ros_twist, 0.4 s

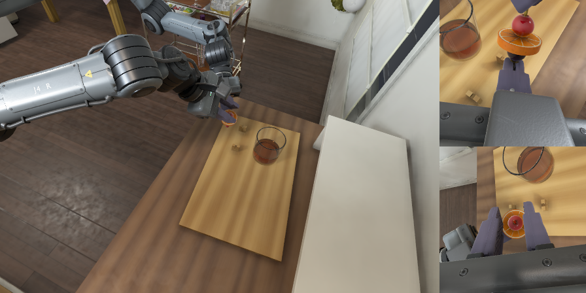R 673 -28 170, 53 46 -72, 17 -88 -44, 29. L 655 14 93, 50 -70 -51, -85 -52 -12, 1. Camera 791 -435 582, -19 57 -80, 91 40 6

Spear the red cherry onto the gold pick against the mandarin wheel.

right_twist: {linear: {x: 0.001, y: -0.001, z: 0.003}, angular: {x: 0.00, y: 0.00, z: 0.00}}
right_gripper: {position: 0.008}
left_twist: {linear: {x: 0.000, y: 0.000, z: 0.000}, angular: {x: 0.00, y: 0.00, z: 0.00}}
left_gripper: {position: 0.000}
